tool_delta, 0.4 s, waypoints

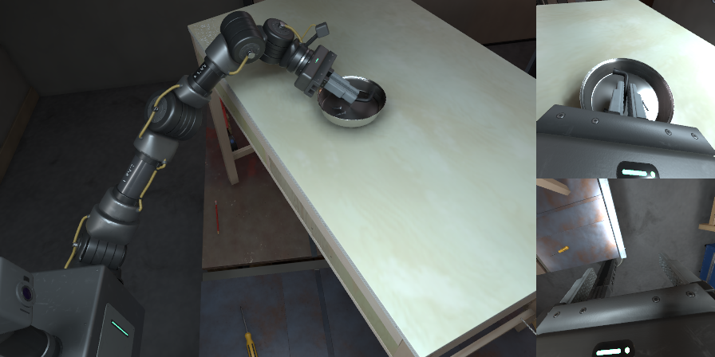R -87 774 -155, 0 100 0, 8 0 -100, 110. L 136 583 695, 80 48 -37, -42 1 -91, 9. Camera 2244, -7 78 63, 100 9 0

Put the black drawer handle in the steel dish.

R500500500 L495501504499500499515
